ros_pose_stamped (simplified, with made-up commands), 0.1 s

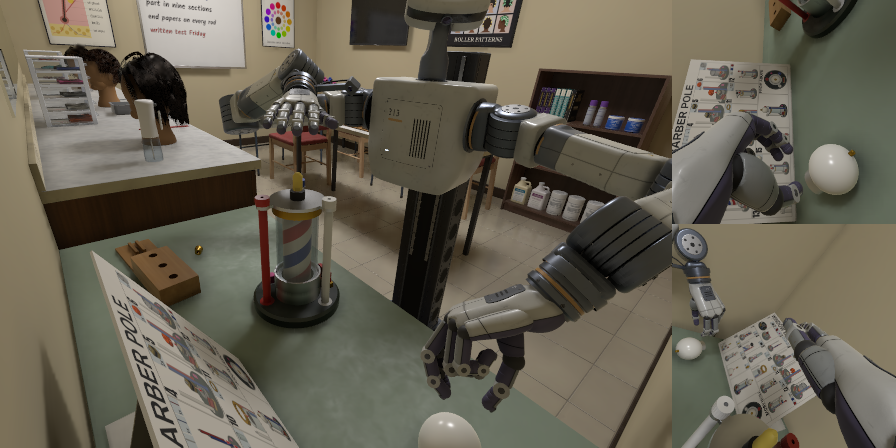R 536 41 311, 34 33 -88, 63 62 47, 29, tips 56 104 74, 27 143 97, 4 153 102, -18 144 98, -40 123 85. L 619 392 134, 36 13 -92, -33 94 1, 33, tips 15 -23 124, 23 -71 125, 6 -71 125, -10 -40 66, -21 -39 59. Base. Camera 932 446 470, -69 -58 -44, -66 75 5
right_pose: {position: {x: 0.5358, y: 0.0415, z: 0.3110}, orientation: {x: 0.376, y: 0.894, z: 0.224, w: 0.095}}
right_gripper: {position: 0.0291}
right_thumb: {thumb_x: 0.0556, thumb_y: 0.1040, thumb_z: 0.0740}
right_index: {index_x: 0.0267, index_y: 0.1431, index_z: 0.0968}
right_middle: {middle_x: 0.0043, middle_y: 0.1531, middle_z: 0.1023}
right_ring: {ring_x: -0.0178, ring_y: 0.1438, ring_z: 0.0982}
right_little: {little_x: -0.0403, little_y: 0.1227, little_z: 0.0854}
left_pose: {position: {x: 0.6186, y: 0.3915, z: 0.1344}, orientation: {x: -0.166, y: 0.966, z: 0.036, w: 0.194}}
left_gripper: {position: 0.0333}
left_thumb: {thumb_x: 0.0153, thumb_y: -0.0226, thumb_z: 0.1244}
left_index: {index_x: 0.0232, index_y: -0.0711, index_z: 0.1253}
left_middle: {middle_x: 0.0062, middle_y: -0.0707, middle_z: 0.1247}
left_ring: {ring_x: -0.0099, ring_y: -0.0401, ring_z: 0.0660}
left_little: {little_x: -0.0214, little_y: -0.0388, little_z: 0.0594}
base: {forward: 0.0000, left: 0.0000, turn_left: 0.000}

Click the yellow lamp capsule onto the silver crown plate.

right_pose: {position: {x: 0.5359, y: 0.0414, z: 0.2790}, orientation: {x: 0.378, y: 0.893, z: 0.224, w: 0.095}}
right_gripper: {position: 0.0293}
right_thumb: {thumb_x: 0.0561, thumb_y: 0.1040, thumb_z: 0.0736}
right_index: {index_x: 0.0269, index_y: 0.1433, index_z: 0.0966}
right_middle: {middle_x: 0.0044, middle_y: 0.1535, middle_z: 0.1019}
right_ring: {ring_x: -0.0180, ring_y: 0.1445, ring_z: 0.0975}
right_little: {little_x: -0.0404, little_y: 0.1232, little_z: 0.0847}
left_pose: {position: {x: 0.6185, y: 0.3915, z: 0.1342}, orientation: {x: -0.166, y: 0.966, z: 0.036, w: 0.194}}
left_gripper: {position: 0.0336}
left_thumb: {thumb_x: 0.0157, thumb_y: -0.0223, thumb_z: 0.1243}
left_middle: {middle_x: 0.0061, middle_y: -0.0706, middle_z: 0.1247}
left_ring: {ring_x: -0.0100, ring_y: -0.0401, ring_z: 0.0661}
left_little: {little_x: -0.0211, little_y: -0.0390, little_z: 0.0585}
